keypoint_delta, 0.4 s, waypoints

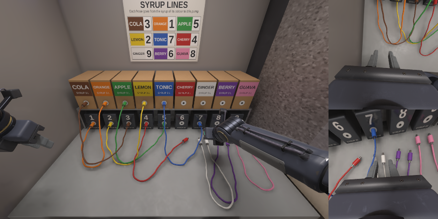R 231 431 456, 6 75 65, 99 1 -10, 30. L -386 298 281, 0 90 43, 100 0 0, 30. Base. Head 0 31. Camera 515, 0 52 86, 100 0 0

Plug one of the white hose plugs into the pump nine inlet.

R504567534497503496497502499 L500500500 B500500500 E500501
